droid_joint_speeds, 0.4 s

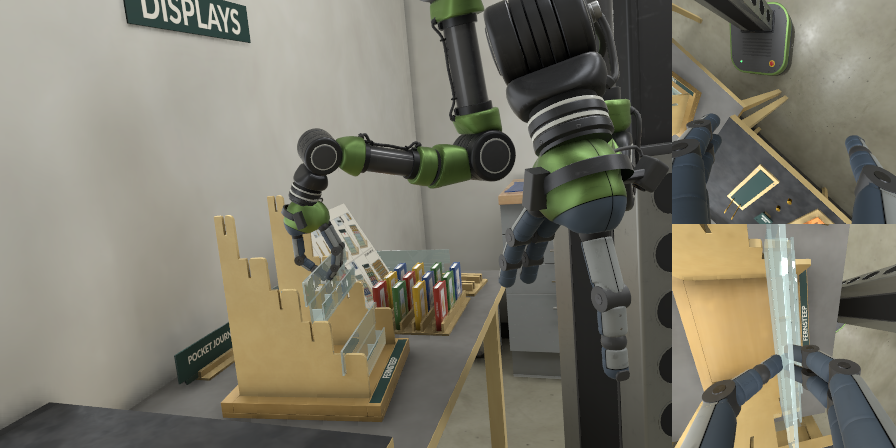R joints -6 -15 120 -16 -83 -150, 370 -211 228, -23 6 -97, -87 44 23, 0, tips 0 -8 144, 12 7 146, -12 7 146. L joints 49 -6 129 -16 -103 -145, 282 462 326, 0 -26 -97, 0 97 -26, 126, tips 0 75 145, 12 -74 147, -12 -74 147. Torso joints 781. Base. Camera 559 921 504, -19 -97 -16, -97 21 -11

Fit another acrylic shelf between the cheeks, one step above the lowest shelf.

[0.03, -0.02, -0.06, 0.03, 0.11, 0.00, 1.00, 0.000, 0.000, 0.000, 0.000, 0.000, 0.000, 0.000, 0.000, 0.000, 0.00, 0.00, 0.00, 0.00, 0.00, 0.00, 0.00, 0.000, 0.000, 0.000, 0.000, 0.000, 0.000, 0.000, 0.000, 0.000, 0.000, 0.000, 0.000, 0.000]
